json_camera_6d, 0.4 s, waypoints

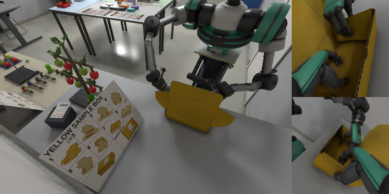R 170 34 841, 17 69 71, 88 22 -43, 28, tips 15 22 124, 23 66 124, 6 65 124, -10 44 60, -21 41 54. L 299 106 813, 5 66 75, 95 -26 16, 46, tips 16 -17 124, 24 -78 125, 6 -77 125, -9 -40 66, -21 -39 60. Base. Camera 1497, -6 -66 -75
{"right": {"position": [0.170, 0.034, 0.841], "rotation": [0.450, -0.692, 0.564, 0.877, 0.224, -0.425], "gripper": 0.028, "thumb": [0.015, 0.022, 0.124], "index": [0.023, 0.066, 0.124], "middle": [0.006, 0.065, 0.124], "ring": [-0.010, 0.044, 0.060], "little": [-0.021, 0.041, 0.054]}, "left": {"position": [0.299, 0.106, 0.813], "rotation": [-0.298, -0.704, 0.644, 0.953, -0.258, 0.158], "gripper": 0.046, "thumb": [0.016, -0.017, 0.124], "index": [0.024, -0.078, 0.125], "middle": [0.006, -0.077, 0.125], "ring": [-0.009, -0.040, 0.066], "little": [-0.021, -0.039, 0.060]}, "base": [0.000, 0.000, 0.000]}

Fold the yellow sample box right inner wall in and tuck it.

{"right": {"position": [0.166, 0.034, 0.843], "rotation": [0.462, -0.694, 0.551, 0.882, 0.293, -0.370], "gripper": 0.004, "thumb": [0.017, 0.055, 0.113], "index": [0.023, 0.057, 0.122], "middle": [0.006, 0.057, 0.122], "ring": [-0.010, 0.043, 0.059], "little": [-0.021, 0.041, 0.054]}, "left": {"position": [0.300, 0.108, 0.815], "rotation": [-0.298, -0.704, 0.645, 0.953, -0.261, 0.155], "gripper": 0.048, "thumb": [0.014, -0.014, 0.125], "index": [0.024, -0.078, 0.126], "middle": [0.006, -0.077, 0.125], "ring": [-0.009, -0.040, 0.066], "little": [-0.021, -0.039, 0.060]}, "base": [0.000, 0.000, 0.000]}
